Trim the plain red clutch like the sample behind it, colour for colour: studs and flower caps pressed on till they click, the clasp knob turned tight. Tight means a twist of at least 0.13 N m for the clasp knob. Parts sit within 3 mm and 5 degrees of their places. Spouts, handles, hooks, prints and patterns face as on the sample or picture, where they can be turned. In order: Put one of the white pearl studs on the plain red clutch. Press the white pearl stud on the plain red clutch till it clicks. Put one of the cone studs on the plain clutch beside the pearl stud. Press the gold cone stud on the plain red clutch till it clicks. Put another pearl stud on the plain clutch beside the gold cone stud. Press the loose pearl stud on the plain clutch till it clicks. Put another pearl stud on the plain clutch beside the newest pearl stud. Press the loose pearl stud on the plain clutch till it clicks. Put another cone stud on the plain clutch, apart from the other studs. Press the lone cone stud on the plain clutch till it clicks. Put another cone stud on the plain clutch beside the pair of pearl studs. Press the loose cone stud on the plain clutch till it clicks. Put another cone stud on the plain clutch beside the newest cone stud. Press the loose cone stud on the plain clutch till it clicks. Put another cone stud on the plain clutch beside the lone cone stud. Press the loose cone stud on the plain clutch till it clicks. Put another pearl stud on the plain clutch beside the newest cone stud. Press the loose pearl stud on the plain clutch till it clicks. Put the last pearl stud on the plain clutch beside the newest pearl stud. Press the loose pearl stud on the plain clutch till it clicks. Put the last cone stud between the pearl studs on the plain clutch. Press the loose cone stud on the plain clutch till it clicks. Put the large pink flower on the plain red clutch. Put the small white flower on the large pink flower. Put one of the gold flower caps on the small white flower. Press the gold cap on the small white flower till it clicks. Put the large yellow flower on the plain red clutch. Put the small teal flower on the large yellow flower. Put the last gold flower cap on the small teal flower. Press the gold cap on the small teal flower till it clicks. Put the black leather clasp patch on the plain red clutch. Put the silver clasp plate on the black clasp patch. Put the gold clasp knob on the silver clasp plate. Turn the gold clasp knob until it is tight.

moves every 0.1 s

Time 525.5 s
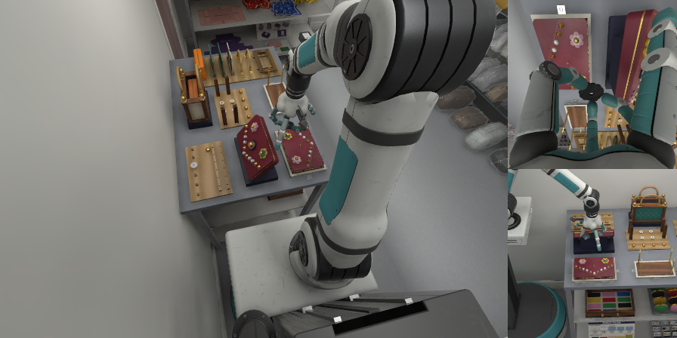C560 R535655386499600500428500569032t500475633i607466635m514518632r486519632l394465634e540531305 E488560

R541532511500518499500
R533539510501517499500
R522541506501515499500
R512537503501512500500
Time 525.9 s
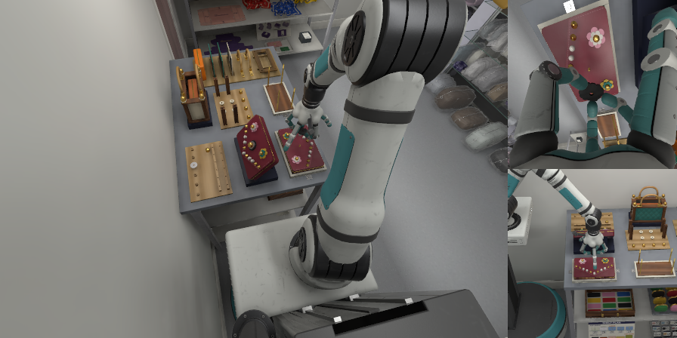C560 R549671390500600500447500585032t500475633i607466635m514518632r486519632l394465634e544537317 E488560

R505526500501507500500
R502516499
R501507499
R500503499
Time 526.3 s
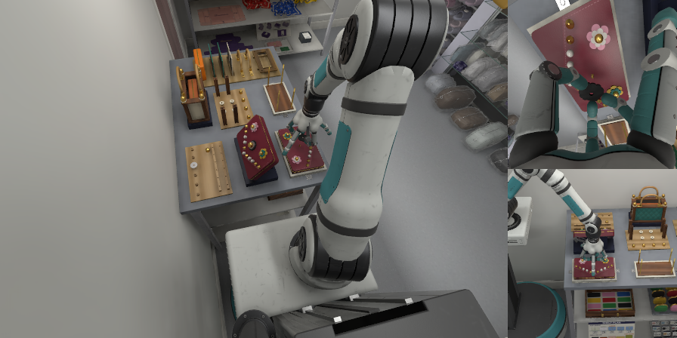C560 R551679390500600500453500588032t500475633i607466635m514518632r486519632l394465634e546541322 E488560

hold
R500500499
hold
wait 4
R500505499
